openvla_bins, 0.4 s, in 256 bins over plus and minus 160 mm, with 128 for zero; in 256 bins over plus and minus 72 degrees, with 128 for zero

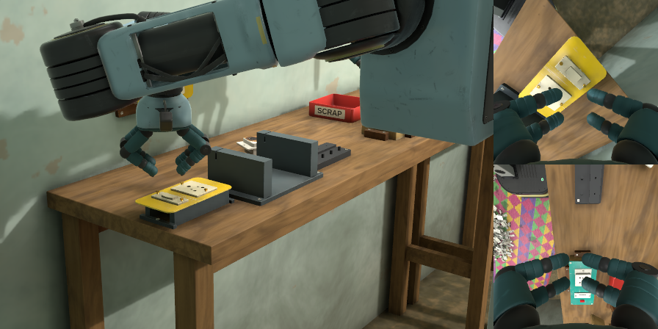R 262 -176 1501, 0 95 31, -79 -19 59, 14, tips 19 -15 109, 19 15 109, -19 15 109, -19 -15 110. L -126 17 1170, -1 94 35, -99 4 -13, 28, tips 19 21 109, 19 -24 110, -19 -24 110, -19 23 110. Base. Camera 434, 0 -95 -31

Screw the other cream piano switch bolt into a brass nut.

128 128 128 128 128 128 31 128 128 128 128 128 128 128 128 128 128 128 128 118 127 126 130 90 117 34 128 126 128 128 131 127 128 131 127 128 126 127 128 128 128
